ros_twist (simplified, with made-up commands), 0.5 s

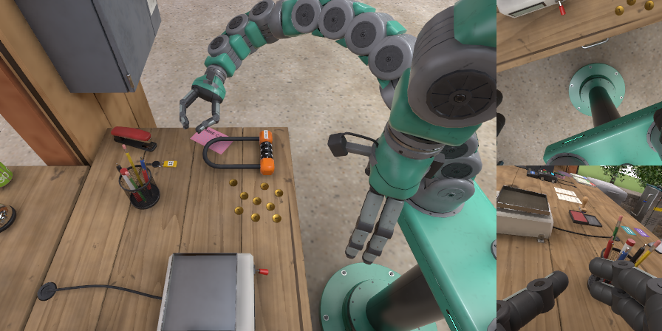R 712 -387 167, 45 84 -30, 88 -35 33, 18, tips 0 -18 145, 12 17 146, -12 17 146. L 436 -14 324, 0 0 -100, -46 -89 0, 126, tips 0 75 145, 12 -74 147, -12 -74 147. Camera 639 175 705, -8 -60 -79, -99 13 0

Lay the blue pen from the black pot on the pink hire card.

right_twist: {linear: {x: 0.085, y: 0.030, z: -0.040}, angular: {x: 0.55, y: 0.06, z: -0.45}}
right_gripper: {position: 0.020}
right_thumb: {thumb_x: 0.000, thumb_y: 0.000, thumb_z: 0.000}
right_index: {index_x: 0.000, index_y: 0.000, index_z: 0.000}
right_middle: {middle_x: 0.000, middle_y: 0.000, middle_z: 0.000}
left_twist: {linear: {x: 0.000, y: 0.000, z: 0.000}, angular: {x: 0.00, y: 0.00, z: 0.00}}
left_gripper: {position: 0.126}
left_thumb: {thumb_x: 0.000, thumb_y: 0.000, thumb_z: 0.000}
left_index: {index_x: 0.000, index_y: 0.000, index_z: 0.000}
left_middle: {middle_x: 0.000, middle_y: 0.000, middle_z: 0.000}
